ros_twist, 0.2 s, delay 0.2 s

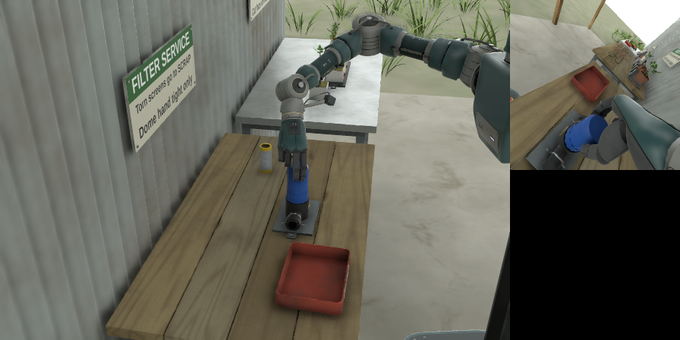R 554 -88 151, 0 1 -100, 5 100 1, 48, tips 16 14 125, 24 77 125, 6 78 125, -10 40 62, -21 40 56. Camera 699 1223 898, -2 -87 -49, -100 3 -2

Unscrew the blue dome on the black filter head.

twist: {linear: {x: 0.001, y: -0.001, z: 0.005}, angular: {x: 0.01, y: 0.01, z: 0.80}}
gripper: {position: 0.033}
thumb: {thumb_x: -0.007, thumb_y: -0.003, thumb_z: -0.004}
index: {index_x: 0.000, index_y: 0.000, index_z: 0.000}
middle: {middle_x: 0.000, middle_y: 0.000, middle_z: 0.000}
ring: {ring_x: 0.000, ring_y: 0.004, ring_z: -0.008}
little: {little_x: -0.002, little_y: 0.004, little_z: -0.006}
